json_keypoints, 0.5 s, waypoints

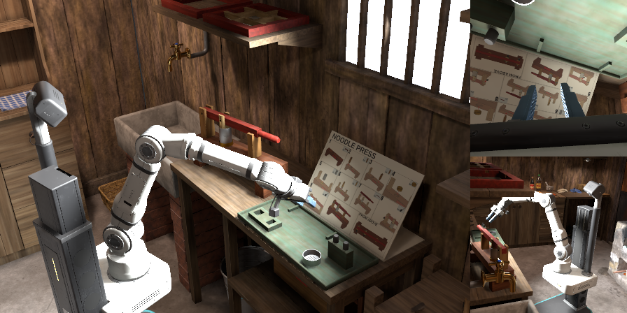R 422 -516 170, 68 -10 -73, -9 97 -21, 36. Camera -791 -1380 1129, 64 61 -47, 67 -74 -5
{"arm": {"points": [340.5, -504.4, 257.1, 424.6, -543.5, 175.9, 419.8, -489.1, 164.0]}}

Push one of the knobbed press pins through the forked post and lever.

{"arm": {"points": [309.4, -592.2, 201.7, 381.1, -647.0, 117.8, 400.1, -594.5, 118.3]}}
